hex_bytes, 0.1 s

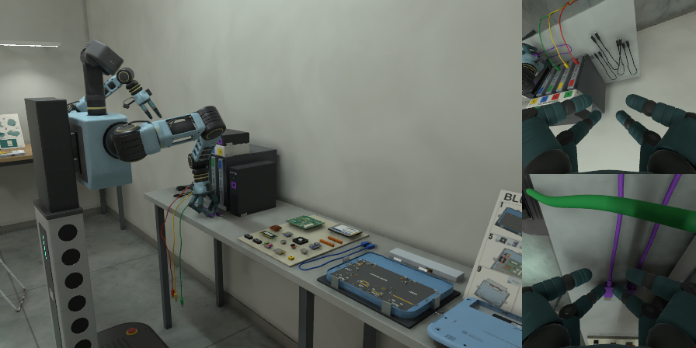R -224 552 1581, 16 97 -18, 73 0 68, 37, tips 19 -27 111, 19 26 111, -19 12 130, -19 -13 130. L -488 188 1885, 50 85 17, -32 0 95, 37, tips 19 26 111, 19 -26 111, -19 -19 131, -19 18 131. Base. Camera 1324, 0 24 97, 100 1 0

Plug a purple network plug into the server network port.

800800800800800800ABA800800800800800800800800800800800800800800800800800800AC4800800800800800800800800800800800800800800800
